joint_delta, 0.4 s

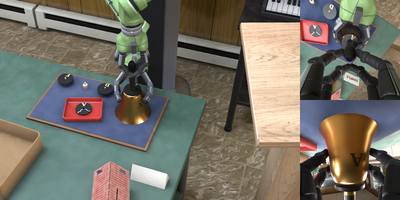R joints -23 -8 15 81 133 48 120, 596 -77 72, 81 -5 -58, 6 100 0, 79, tips 19 -49 147, 18 46 146, -18 40 147, -18 -43 147. L joints -27 52 5 47 133 131 77, 614 -75 214, 0 0 -100, -12 99 0, 18, tips 19 16 146, 18 -18 146, -18 -4 145, -18 5 145. Torso joints 789. Base. Camera 1614 -53 1065, -71 2 -70, 2 100 1

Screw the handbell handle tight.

R500499498500496497506485t500521499i501466494m501473494r501531494 L496502506489504491409485t500467480i500546469m500540466r500459466 B500500500
